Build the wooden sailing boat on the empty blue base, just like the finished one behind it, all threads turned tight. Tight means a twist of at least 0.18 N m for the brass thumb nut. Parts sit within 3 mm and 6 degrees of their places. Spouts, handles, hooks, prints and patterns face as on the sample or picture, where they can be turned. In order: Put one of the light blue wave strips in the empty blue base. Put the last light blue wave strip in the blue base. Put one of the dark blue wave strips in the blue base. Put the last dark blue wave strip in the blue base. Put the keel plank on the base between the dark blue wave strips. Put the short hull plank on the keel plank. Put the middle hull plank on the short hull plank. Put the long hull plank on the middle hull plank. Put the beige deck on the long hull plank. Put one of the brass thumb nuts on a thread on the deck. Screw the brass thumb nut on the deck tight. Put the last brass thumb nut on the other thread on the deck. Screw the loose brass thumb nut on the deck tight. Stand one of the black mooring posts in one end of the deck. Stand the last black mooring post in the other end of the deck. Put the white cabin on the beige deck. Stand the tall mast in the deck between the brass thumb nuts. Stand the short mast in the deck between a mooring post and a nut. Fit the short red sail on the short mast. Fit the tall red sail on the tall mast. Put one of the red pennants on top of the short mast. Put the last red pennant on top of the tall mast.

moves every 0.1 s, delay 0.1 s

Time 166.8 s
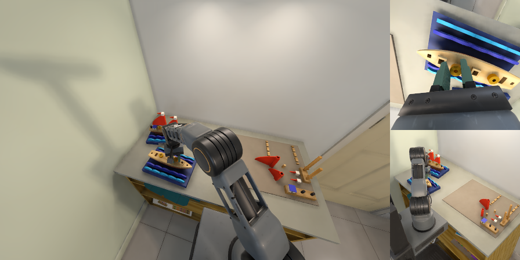C546 R474658348504598480401500483024e513567298

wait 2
R500503501
R500506501
R500507501
R501506500
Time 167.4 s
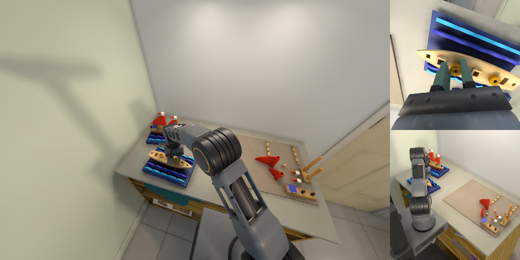C546 R474661349504598480401500483025e513568299

hold
hold
hold
R499502500500523500500
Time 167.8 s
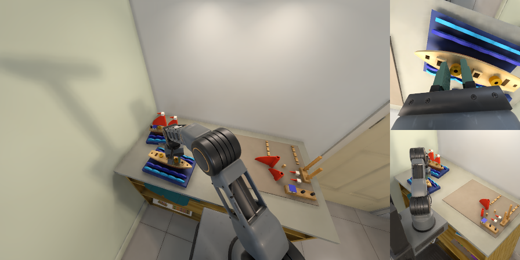C546 R474661349504598480401500483024e513568299

R497502501500546500500
R496502501500555500500
R497502502500556500500
R497502503500556500500
